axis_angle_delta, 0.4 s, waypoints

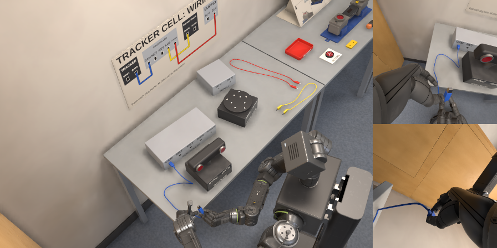R 414 186 118, 99 -11 -3, 12 96 25, 5, tips 13 25 105, 13 48 107, 6 38 53, -9 35 47, -18 35 43. L 441 214 161, -28 -67 -69, -89 -9 44, 11, tips 12 -23 104, 13 -56 106, 5 -36 62, -8 -34 55, -18 -32 50. Base. Camera 12 753 1663, 35 -49 -79, -88 -45 -11

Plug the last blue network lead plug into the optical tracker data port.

right position: -0.2 -0.4 9.6; gripper: 0.0; thumb: 0.3 2.3 -0.8; index: 0.5 -2.3 -1.0; middle: 0.0 0.0 0.0; ring: 0.0 -0.1 0.1; little: 0.0 0.0 0.0
left position: 0.3 0.6 10.8; gripper: 1.1; thumb: 0.0 0.0 0.0; index: 0.0 0.0 0.0; middle: 0.0 0.0 0.0; ring: 0.0 0.0 0.0; little: 0.0 0.0 0.0
base: 0.0 0.0 0.0
